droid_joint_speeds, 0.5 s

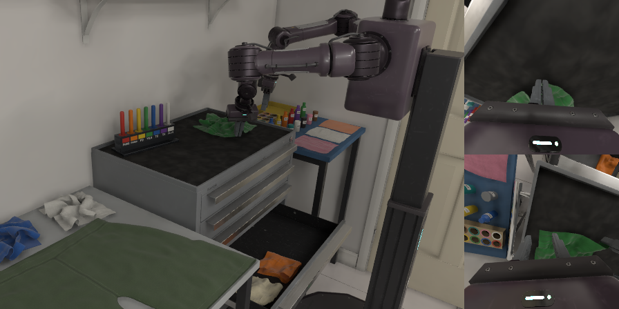R joints 98 37 -107 92 -72 3 125, 538 -166 1055, 9 5 -99, -35 94 1, 42. L joints 82 30 -100 94 -57 -14 107, 535 42 994, 26 -23 -94, 67 74 0, 2. Torso joints 868. Base. Camera -236 1360 1545, 47 -79 -39, -84 -54 7

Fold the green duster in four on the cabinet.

[-0.04, -0.21, -0.15, -0.29, 0.11, 0.12, -0.59, 0.59, 0.00, 0.00, 0.00, 0.00, 0.00, 0.00, 0.00, 1.00, 0.002, 0.000, 0.000, 0.000]
